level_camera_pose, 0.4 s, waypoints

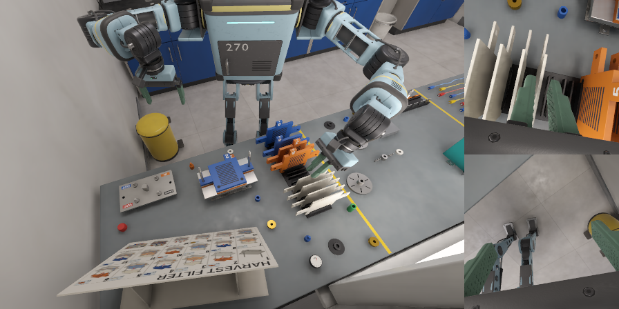R -249 487 580, 0 100 0, -100 0 5, 110. L 237 588 342, -48 86 -18, -34 1 94, 15. Base. Camera 726, -3 82 57, 100 4 0
R438622395500600500400500505110 L559647335452586482466501594015 B500500500

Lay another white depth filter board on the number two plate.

L560654336452586483466499594015
